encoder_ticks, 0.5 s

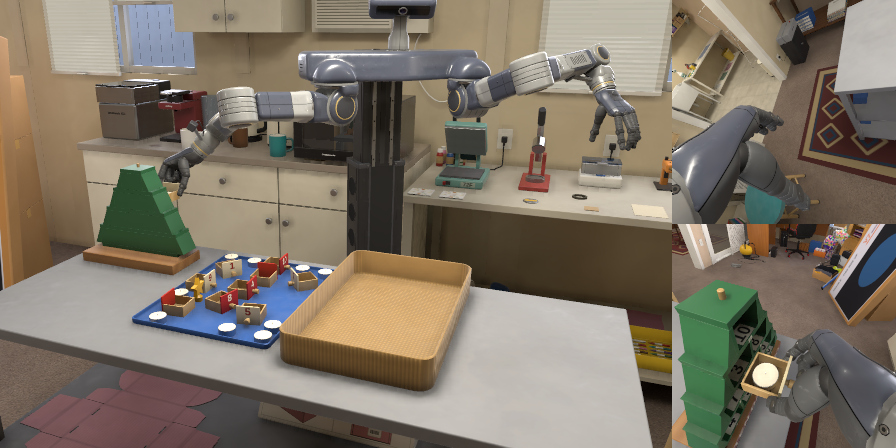R joints 74 92 107 102 -40 -71 -52, -89 -654 178, 39 -30 -87, -63 -78 -1, 31, tips 15 15 124, 15 77 125, 6 45 63, -10 43 56, -22 42 51. L joints 4 109 80 101 -74 -105 -101, 366 472 336, 0 0 -100, -100 0 0, 96, tips 15 12 123, 21 -106 124, 4 -106 125, -13 -107 122, -28 -104 102. Torso joints 622. Base. Camera 1631 -737 629, -90 31 -32, 32 95 0
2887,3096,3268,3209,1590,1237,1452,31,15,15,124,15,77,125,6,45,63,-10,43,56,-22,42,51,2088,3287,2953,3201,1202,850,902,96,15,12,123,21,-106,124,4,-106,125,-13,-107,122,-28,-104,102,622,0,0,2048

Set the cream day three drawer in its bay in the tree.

2980,3098,3310,3168,1590,1145,1484,16,18,50,114,19,42,114,6,45,63,-11,44,55,-22,42,51,2088,3287,2952,3201,1202,849,902,96,15,12,123,21,-106,124,4,-106,125,-13,-107,122,-28,-104,102,622,0,0,2048
